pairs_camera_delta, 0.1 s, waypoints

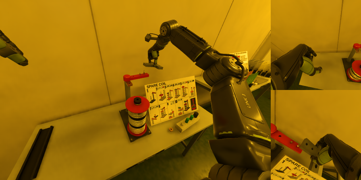R 115 -178 613, 7 81 58, -40 -51 76, 21, tips 14 21 124, 14 70 125, 6 45 63, -10 43 56, -22 42 51. L -228 -69 172, 19 59 78, 75 43 -51, 29, tips 15 -16 125, 15 -77 125, 6 -43 74, -10 -41 66, -21 -39 60. Base. Head -23 34. Camera 587, 0 -83 -56

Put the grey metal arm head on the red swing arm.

R: position x=-38 y=+17 z=-8 rotation rx=+3.0 ry=+5.4 rz=-6.9 grip=-15 thumb thumb_x=+2 thumb_y=+25 thumb_z=-7 index index_x=+4 index_y=-23 index_z=-7 middle middle_x=+0 middle_y=-1 middle_z=+0 ring ring_x=+0 ring_y=-1 ring_z=+1 little little_x=+1 little_y=-2 little_z=+1 | L: position x=+0 y=+0 z=+0 rotation rx=+0.0 ry=+0.4 rz=+0.2 grip=+1 thumb thumb_x=+0 thumb_y=+0 thumb_z=+0 index index_x=+0 index_y=+0 index_z=+0 middle middle_x=+0 middle_y=+0 middle_z=+0 ring ring_x=+0 ring_y=+0 ring_z=+0 little little_x=+1 little_y=+0 little_z=-2 | base forward=+0 left=+0 turn_left=+0.0 | head pan=+0.2 tilt=+0.1
